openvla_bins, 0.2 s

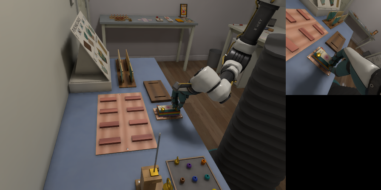R 155 50 804, -6 82 56, -35 -55 76, 5, tips 15 37 124, 24 57 125, 6 57 125, -10 40 66, -22 39 60. Base. Camera 1310, 5 -82 -57

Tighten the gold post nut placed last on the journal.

128 122 123 128 115 119 2 128 129 128 128 128 128 128 128 128 128 128 128 128 128 128 128 128 128
